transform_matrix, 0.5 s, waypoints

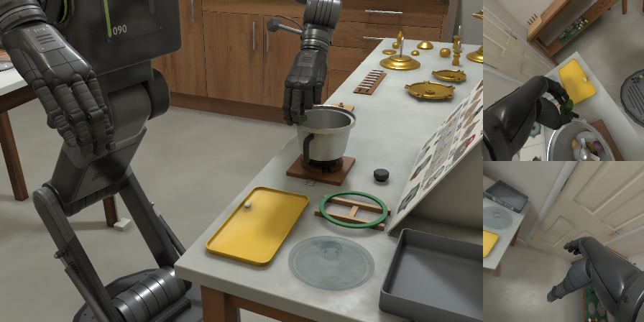R 424 -379 320, 0 0 -100, 100 0 0, 96, tips 15 -12 123, 21 106 124, 4 106 125, -13 107 122, -28 104 102. L 405 141 166, 0 0 -100, -30 95 0, 25, tips 15 -25 124, 24 -67 126, 6 -63 125, -10 -43 56, -22 -42 51. Base. Camera 991 -700 584, -59 67 -46, 76 65 -3
right matrix: -0.002 1.000 -0.002 0.424 1.000 0.002 0.001 -0.379 0.001 -0.002 -1.000 0.320; gripper: 0.096; thumb: 0.015 -0.012 0.123; index: 0.021 0.106 0.124; middle: 0.004 0.106 0.125; ring: -0.013 0.107 0.122; little: -0.028 0.104 0.102
left matrix: -0.953 -0.302 0.000 0.405 -0.302 0.953 -0.003 0.141 0.001 -0.003 -1.000 0.166; gripper: 0.025; thumb: 0.015 -0.025 0.124; index: 0.024 -0.067 0.126; middle: 0.006 -0.063 0.125; ring: -0.010 -0.043 0.056; little: -0.022 -0.042 0.051
base: 0.000 0.000 0.000

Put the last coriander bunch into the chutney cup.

right matrix: 0.000 1.000 -0.002 0.424 1.000 0.000 0.001 -0.379 0.001 -0.002 -1.000 0.320
left matrix: -0.775 -0.632 -0.002 0.398 -0.632 0.775 -0.004 0.219 0.004 -0.002 -1.000 0.151; gripper: 0.011; thumb: 0.017 -0.037 0.121; index: 0.023 -0.059 0.124; middle: 0.006 -0.060 0.124; little: -0.021 -0.041 0.052
